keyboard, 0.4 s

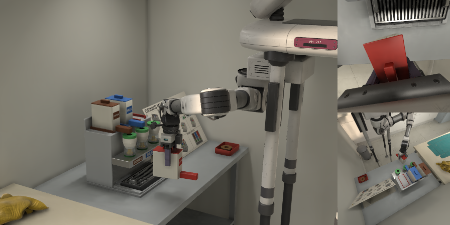R 10 723 1789, 0 100 0, 35 0 94, 56. Base. Camera 878, 0 28 96, 100 0 0

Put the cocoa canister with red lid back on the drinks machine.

> d8 r76 w46 k1 e1 x6
